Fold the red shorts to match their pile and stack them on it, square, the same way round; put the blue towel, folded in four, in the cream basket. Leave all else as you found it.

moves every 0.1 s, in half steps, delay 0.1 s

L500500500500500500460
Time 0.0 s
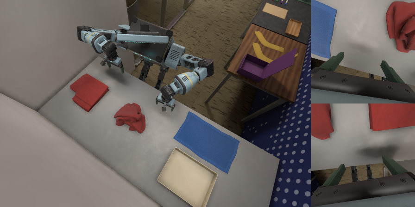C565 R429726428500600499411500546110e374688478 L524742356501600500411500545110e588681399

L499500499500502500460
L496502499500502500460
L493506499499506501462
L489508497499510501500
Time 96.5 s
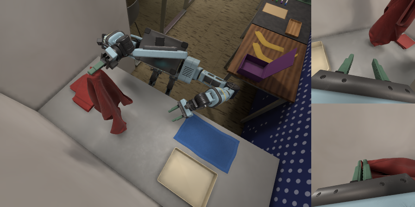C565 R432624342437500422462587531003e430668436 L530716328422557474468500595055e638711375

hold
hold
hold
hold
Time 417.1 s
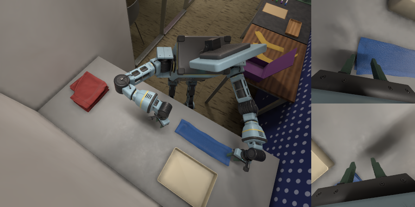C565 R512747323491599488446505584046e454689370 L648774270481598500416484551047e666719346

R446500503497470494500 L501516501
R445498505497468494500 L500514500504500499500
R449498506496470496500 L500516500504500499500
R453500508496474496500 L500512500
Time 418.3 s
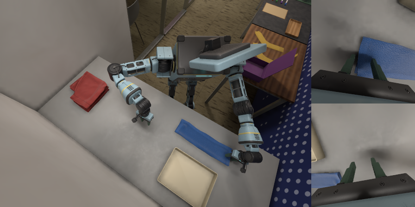C565 R489747326504598481416514552046e440695397 L648780270484599505415483550047e653714343

hold
R499500499
hold
hold
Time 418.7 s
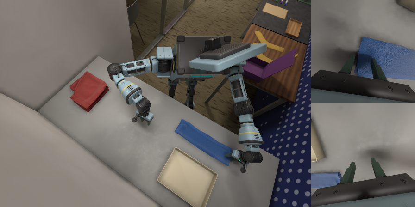C565 R489746326504598481416514552046e440695397 L648780270484599505415483550047e654715343

hold
hold
L500504497497500503500e511508500
L501508496494500506500e528516505
L503510497494500506500e535524509
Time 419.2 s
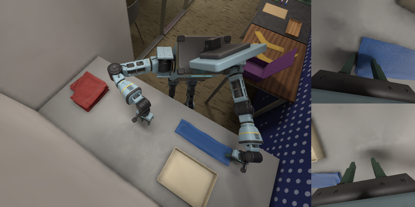C565 R489746326504598481416514552046e440695397 L648780270483598504415483550047e655715343

L503506497493500504500e534522511
Le521516507
L499500499
hold
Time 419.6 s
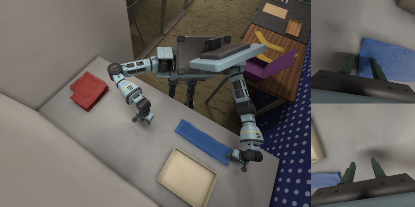C565 R489746326504598481416514552046e440695397 L649781269480598500416483551047e662719345

hold
hold
L500502500
L500506500
L500508500
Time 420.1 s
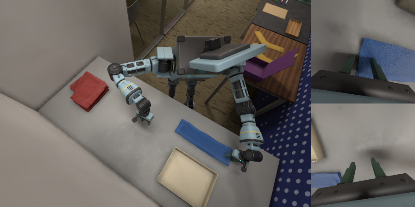C565 R489746326504598481416514552046e440695397 L648782269480598500416483551047e662720345

L497508500
hold
L497508500500500500495
L496508501
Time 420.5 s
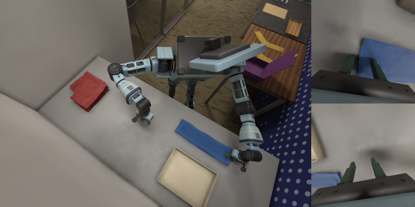C565 R489746326504598481416514552046e440695397 L648783269480598500415483551047e661720345

L494506503500500503495
L493506504
L493506504501500501495
L492506506
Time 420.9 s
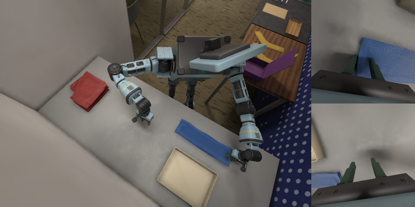C565 R489746326504598481416514552046e440695397 L648783269480598499415483551038e662721346

L490504504501500501495
L493506504
L494506503501500501495
L493506504
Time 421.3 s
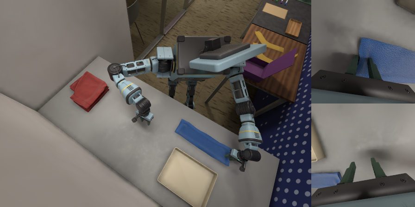C565 R489746326504598481416514552046e440695397 L647783270480598500415483551028e663722346

L493504504500500500495
L493504504
L494506503500500500495
L492506506
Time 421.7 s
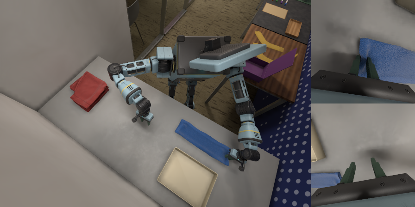C565 R489746326504598481416514552046e440695397 L645783271480598500415483551019e664723347

L490504507500500500495
L494506506
L499506501501500501496
L499506501
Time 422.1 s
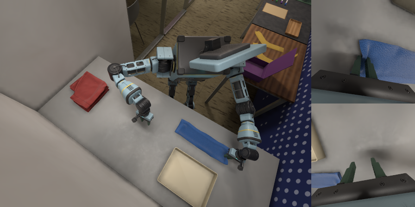C565 R489746326504598481416514552046e440695397 L644783271480598500416483551014e665724348

L499506501500500500496
L501508501500500500504
hold
L501506501501500499504
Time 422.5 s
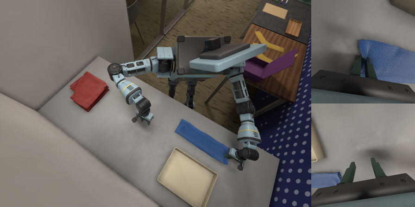C565 R489746326504598481416514552046e440695397 L644783271479598500416482551012e665724347

hold
hold
hold
hold
L499494501499500499500
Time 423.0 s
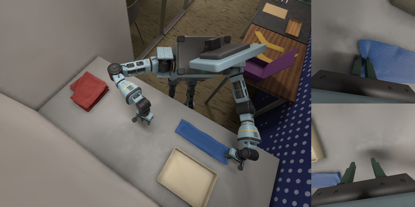C565 R489746326504598481416514552046e440695397 L644783271479598500416482551011e665724347

L499484504
L497470506496502499504
L496456504493502499500
L493450504492502500504
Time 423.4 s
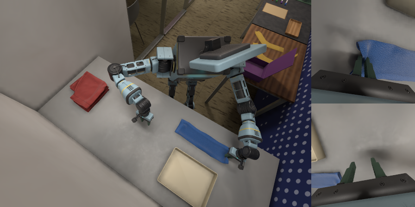C565 R489746326504598481416514552046e440695397 L643778272480598498416484552009e668725348

L493450504493502502500
L493460504494502500504
L497470503
L499486501
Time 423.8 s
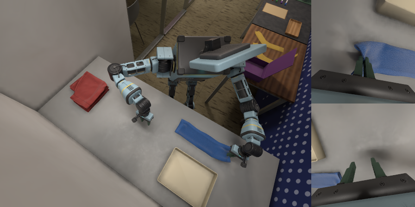C565 R489746326504598481416514552046e440695397 L641769273480598493417487554005e673724350

hold
hold
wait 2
L499496501
L497492503497502500500
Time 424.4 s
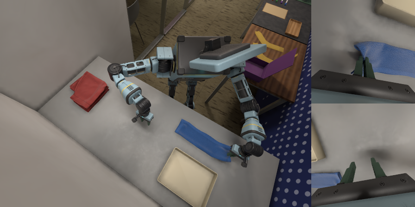C565 R489746326504598481416514552046e440695397 L641768273480598493417487554005e673723350

L497488503
L497488503
L496484504
L496482507497500500500
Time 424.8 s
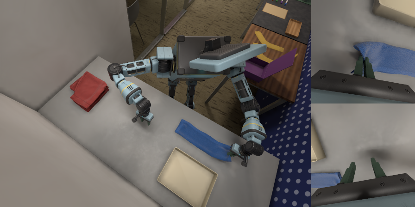C565 R489746326504598481416514552046e440695397 L641765274480598492417487555005e674723350

L494476509
L492474509497502500500
L487470510496502499500
L485468513496502499500
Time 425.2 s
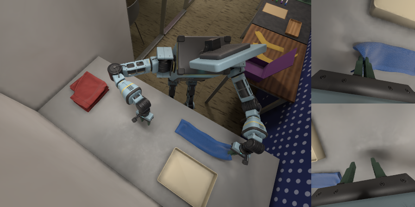C565 R489746326504598481416514552046e440695397 L639761275480597491417488555005e676723351

L482466516496500499500
L479464516496500499500
L475462517497500497500
L471458522499500496500e500482494
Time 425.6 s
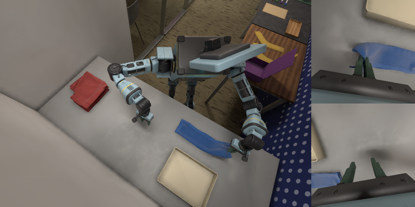C565 R489746326504598481416514552046e440695397 L635753278481597487418491556005e678722351

L464460523499500496500
L462464525497500494500
L461470526496500496500
L461472526496498496500e494484494
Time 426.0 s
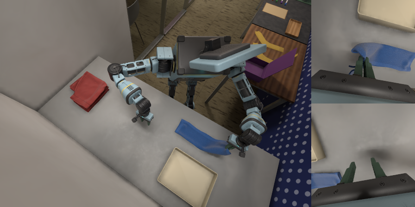C565 R489746326504598481416514552046e440695397 L628745283484598486417495556005e677719350

L459476525497498494500e496474493
L459478525494498492500e496468490
L458484529494498492500e493472490
L457482530494498492500e490466490
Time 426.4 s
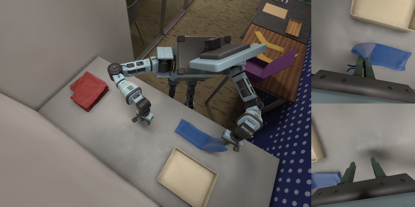C565 R489747326504598481416514552046e440695397 L619740289489598482416500555005e676715348

L455484529494498492500e486464489
L455488529493498490500e479472488
L454492530494498489500e474476489
L454492530494498492500e474468489
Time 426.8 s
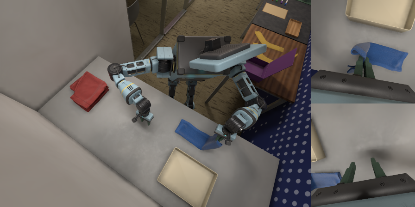C565 R489747326504598481416514552046e440696397 L610737295496597478416508553005e673708346

L455496529494498492500e476464490
L457504530493498490500e469466489
L455506529493496490500e465478491
L454510530494498492500e459478491
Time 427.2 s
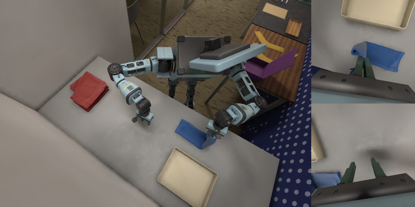C565 R489746326504598481416514552046e440695397 L600736301503596473416517551005e667701344

L455514529494498489500e460474492
L457518530494498489500e455480492
L457520530493498490500e450484494
L456520527493498490500e453478496
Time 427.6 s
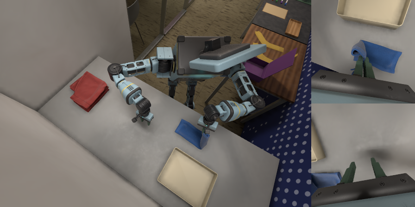C565 R489747326504598481416514552046e440696397 L590739307511595469416525549005e658697342

L461524526494498492500e450488496
L462524525494496492500e449496498
L464526523496498490500e452492501
L466526523496498490500e448484502
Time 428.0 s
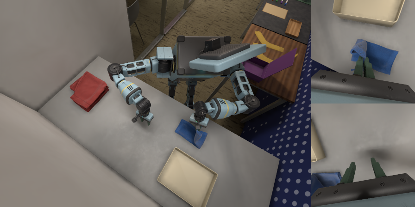C565 R489747326504598481416514552046e440696397 L582744313518592465417533546005e648694341

L468532522496498490500e449492503
L469536520496498490500
L471536519496498490500
L475538517497498492500
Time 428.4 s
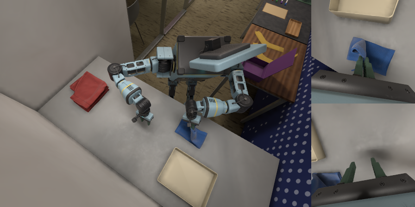C565 R489746326504598481416514552046e440695397 L574750317525589463420541543005e637693342

L478534514496498493500
L480534514496498493500
L483530512497500494500
L486528509497500494500
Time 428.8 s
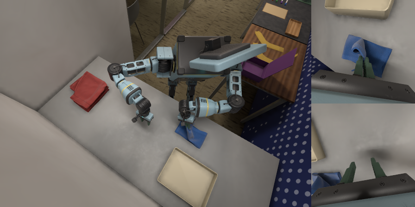C565 R489746326504598481416514552046e440695397 L569758321531587461421546541005e628698343

L489524509
L490520507499498496500
L493516504
L494514503500500497500
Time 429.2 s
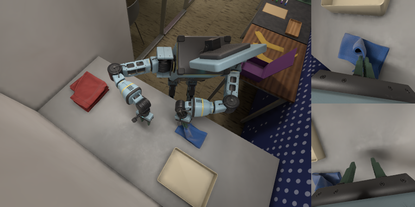C565 R489746326504598481416514552046e440695397 L567763323534585460423549540005e623701344

L494512503499500499500
L497508503499500499500
L499504501
hold
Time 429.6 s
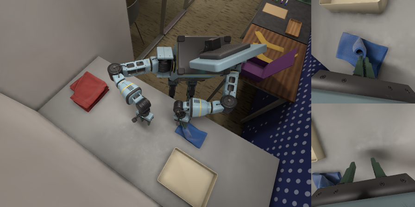C565 R489746326504598481416514552046e440695397 L566766323535584459423551539005e621703345

hold
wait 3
Le503516500
Le506530500
L499502501e504536501
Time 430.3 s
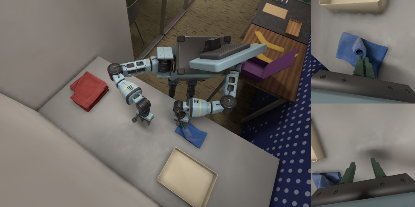C565 R489746326504598481416514552046e440695397 L566766323535584459423551540005e621704345

L496504504e499528504
L492506509500500500500e494522506
L485512516501500501500
L482520519503500503500
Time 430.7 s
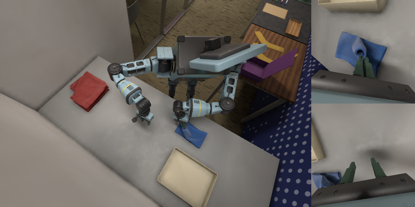C565 R489746326504598481416514552046e440695397 L565767324535585460423550540005e621710345

L482524516
L486526511501500499500
L489528509503498497500
L490528507503498497500e486528511
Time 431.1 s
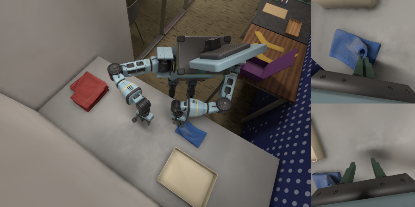C565 R489746326504598481416514552046e440695397 L561772327534586461423549540005e618714347

L493522504503500497500e490528510
L497516503e496522507
hold
hold
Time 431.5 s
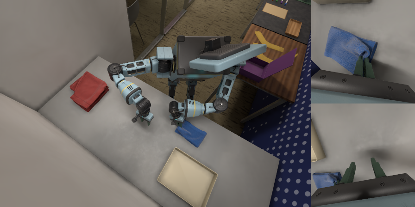C565 R489746326504598481416514552046e440695397 L560777328536586463423550541005e616719349

hold
hold
L500500500499500499510
L500498500500500500519
L500496500
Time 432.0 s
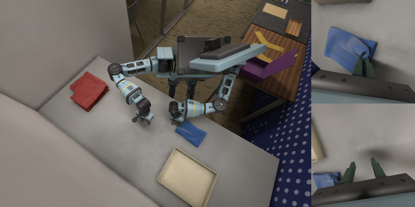C565 R489746326504598481416514552046e440695397 L560777329536585462424550541014e616719349

hold
L500498500
hold
L499500501
L497500503501500501500
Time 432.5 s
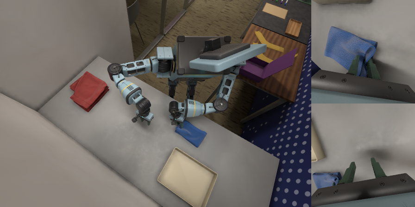C565 R489746326504598481416514552046e440695397 L560776329536586463423550541024e616719349

L493500504503500503500
L490500507504502507500
L487500510506502508500
L485500510507502510500
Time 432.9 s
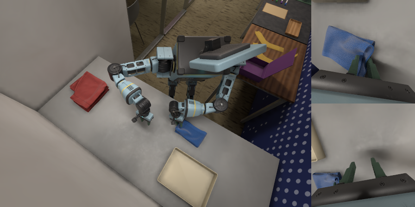C565 R489746326504598481416514552046e440695397 L558776330532588465422546543024e616719349

L485500510507502513500
L485498510509502514500
L486496509510502515500
L487492507512502517500
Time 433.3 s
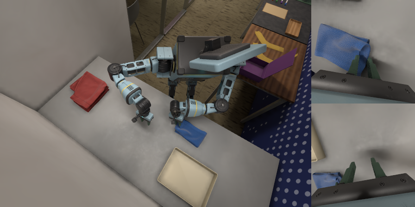C565 R489746326504598481416514552046e440695397 L554776332524592470419536546024e618720349

L494478506512504517500
L499464501510504515504
L504446496509502514500e530474484
L507436496509502514503e534454480
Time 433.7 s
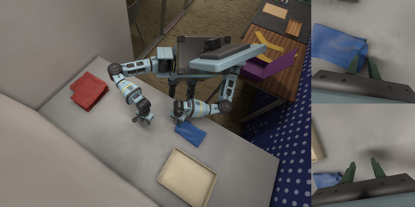C565 R489746326504598481416514552046e440695397 L553770333511597477416522550028e623720347

L511442494507502513500e535454481
L514456491507502510504
L520466488507502507500
L522470486506502508503
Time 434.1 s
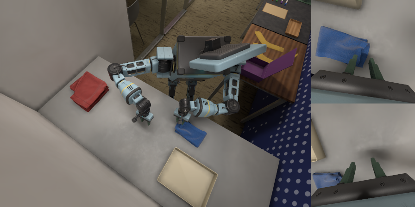C565 R489746326504598481416514552046e440695397 L556758331503598482416512552035e630712344

L528474483504500507500
L534476480504500507504
L538476475506502506500
L542478474504502507503
